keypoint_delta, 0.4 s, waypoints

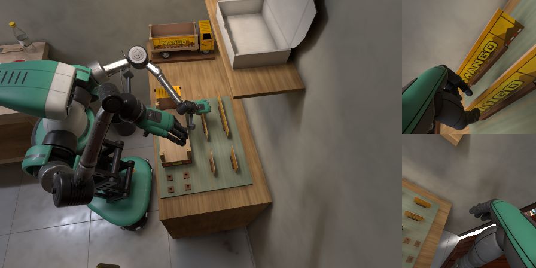R -100 648 372, 0 100 0, 100 0 -1, 96, tips 15 -12 123, 21 106 124, 4 106 125, -13 107 122, -28 104 102. L 36 1160 812, -2 91 42, -97 9 -23, 14, tips 15 -26 124, 15 -67 126, 6 -43 74, -10 -40 66, -22 -39 60. Base. Camera 1275, 2 87 50, 100 -2 0

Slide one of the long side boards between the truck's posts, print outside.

R500500500 L501519500508500503490502499t500494500i501508499m500500499r500500500l500500500
